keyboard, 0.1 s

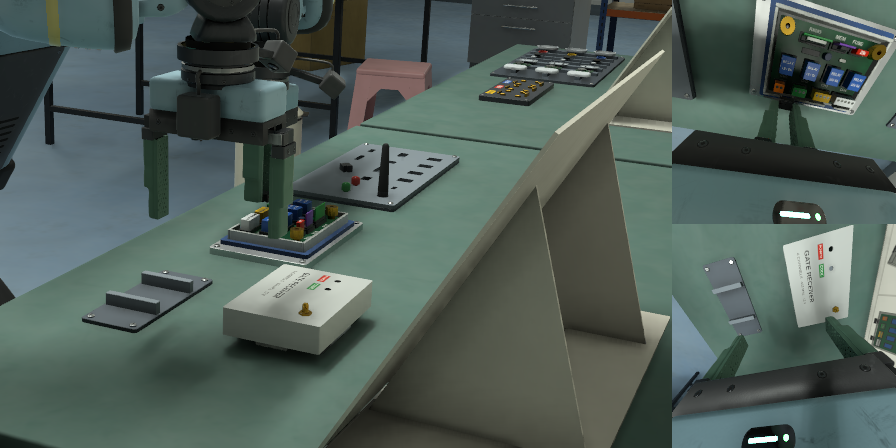R -92 298 959, 1 100 0, 92 -1 -38, 109. L -75 367 1285, 0 100 -1, -38 -1 -92, 17. Base. Camera 412, 1 30 95, 100 -5 0

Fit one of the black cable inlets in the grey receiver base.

L> f3 w1 x17
